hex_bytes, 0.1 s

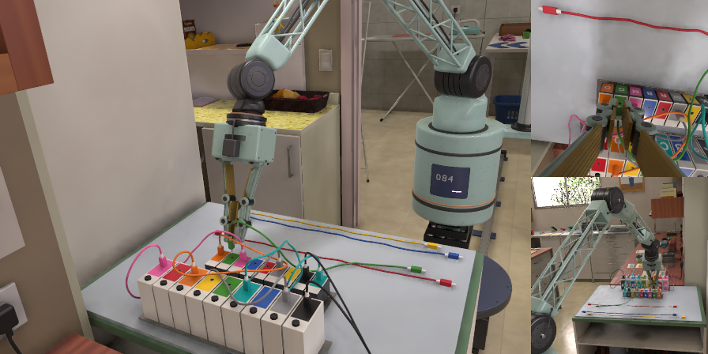R -104 486 882, -17 93 -32, 88 0 -48, 10. Base. Camera 597, -3 38 93, 100 7 0

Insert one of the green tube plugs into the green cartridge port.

7EC7FA81B800800800FF9800800800
